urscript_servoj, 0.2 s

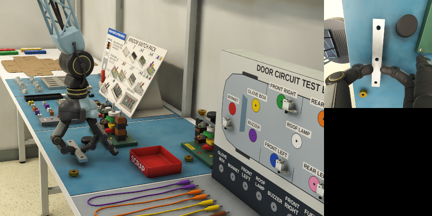R joints 6 21 2 139 -3 19 8, 478 -26 23, 2 -1 -100, 99 -14 2, 16, tips 0 -24 158, 30 108 170, 0 15 160, -30 104 173. Torso joints 449. Base. Camera -37 -1268 564, 52 80 -28, 84 -54 4
servoj([0.0963, 0.3601, 0.0412, 2.4343, -0.0574, 0.3290, 0.1357])
rq_move(228)
set_thumb([0.000, -0.024, 0.158])
set_index([0.030, 0.108, 0.170])
set_middle([0.000, 0.015, 0.160])
set_ring([-0.030, 0.104, 0.173])
set_torso([0.449])
set_base([0.000, 0.000, 0.0000])

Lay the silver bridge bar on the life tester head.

servoj([0.0939, 0.2777, 0.0544, 2.3981, -0.0424, 0.4524, 0.1350])
rq_move(253)
set_thumb([0.000, -0.010, 0.150])
set_index([0.030, 0.106, 0.171])
set_middle([0.000, -0.006, 0.147])
set_ring([-0.030, 0.108, 0.170])
set_base([0.000, 0.000, -0.0003])
